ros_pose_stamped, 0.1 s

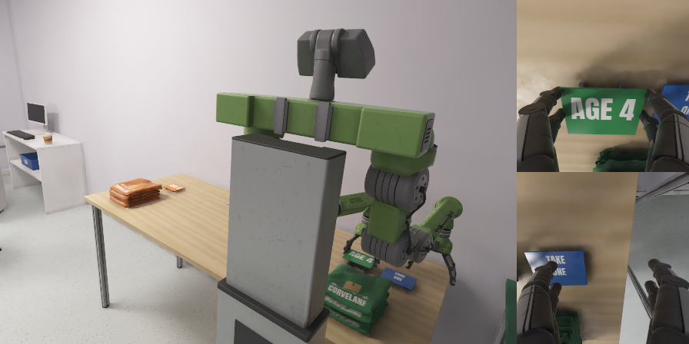R 536 -286 79, -11 0 -99, 0 -100 0, 126, tips 19 -74 147, 18 74 146, -18 74 147, -18 -74 147. L 531 -29 40, -10 0 -99, 0 -100 0, 113, tips 19 65 148, 18 -65 148, -18 -65 148, -18 64 148. Base. Camera -682 -357 733, 77 57 -29, 61 -79 6
right_pose: {position: {x: 0.5359, y: -0.2856, z: 0.0794}, orientation: {x: 0.999, y: 0.000, z: -0.054, w: 0.002}}
right_gripper: {position: 0.1261}
right_thumb: {thumb_x: 0.0187, thumb_y: -0.0741, thumb_z: 0.1468}
right_index: {index_x: 0.0184, index_y: 0.0740, index_z: 0.1462}
right_middle: {middle_x: -0.0184, middle_y: 0.0741, middle_z: 0.1467}
right_ring: {ring_x: -0.0184, ring_y: -0.0744, ring_z: 0.1466}
left_pose: {position: {x: 0.5306, y: -0.0288, z: 0.0396}, orientation: {x: 0.999, y: -0.001, z: -0.050, w: 0.000}}
left_gripper: {position: 0.1133}
left_thumb: {thumb_x: 0.0188, thumb_y: 0.0646, thumb_z: 0.1479}
left_index: {index_x: 0.0184, index_y: -0.0647, index_z: 0.1481}
left_middle: {middle_x: -0.0184, middle_y: -0.0649, middle_z: 0.1481}
left_ring: {ring_x: -0.0184, ring_y: 0.0644, ring_z: 0.1481}
base: {forward: 0.0000, left: 0.0000, turn_left: 0.000}

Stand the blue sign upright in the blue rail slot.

right_pose: {position: {x: 0.5361, y: -0.2857, z: 0.0792}, orientation: {x: 0.999, y: 0.000, z: -0.054, w: 0.001}}
right_thumb: {thumb_x: 0.0187, thumb_y: -0.0750, thumb_z: 0.1461}
right_middle: {middle_x: -0.0184, middle_y: 0.0741, middle_z: 0.1461}
right_ring: {ring_x: -0.0184, ring_y: -0.0748, ring_z: 0.1459}
left_pose: {position: {x: 0.5301, y: -0.0285, z: 0.0468}, orientation: {x: 0.999, y: 0.000, z: -0.052, w: 0.000}}
left_gripper: {position: 0.0985}
left_thumb: {thumb_x: 0.0188, thumb_y: 0.0375, thumb_z: 0.1501}
left_index: {index_x: 0.0184, index_y: -0.0215, index_z: 0.1491}
left_middle: {middle_x: -0.0184, middle_y: -0.0210, middle_z: 0.1490}
left_ring: {ring_x: -0.0184, ring_y: 0.0215, ring_z: 0.1490}
base: {forward: 0.0001, left: 0.0000, turn_left: 0.000}
